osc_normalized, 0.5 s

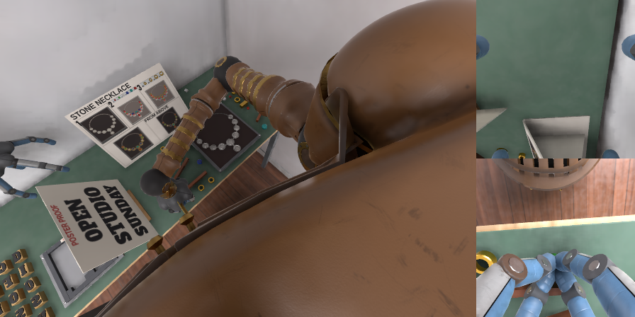R 342 65 27, 0 -1 -100, 68 74 -1, 1, tips 0 -11 180, 12 -1 181, 1 9 180, -11 -1 181. L 737 418 167, 2 -20 -98, 68 72 -13, 190, tips 0 105 179, 105 0 179, 0 -105 179, -105 0 179. Base. Camera 83 -34 811, 31 -25 -92, -61 -79 0

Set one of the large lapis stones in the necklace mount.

[-0.012, 0.107, 0.026, -0.004, -0.008, -0.102, 1.00, 0.000, 0.000, 0.000, 0.005, 0.000, 0.007, -0.006, 0.009, 0.005, -0.003, 0.000, 0.006, 0.000, 0.002, -0.001, 0.000, 0.000, 0.000, -0.95, 0.000, 0.000, 0.000, 0.000, 0.000, 0.000, 0.000, 0.000, 0.000, 0.000, 0.000, 0.000, 0.000, 0.000, 0.000]
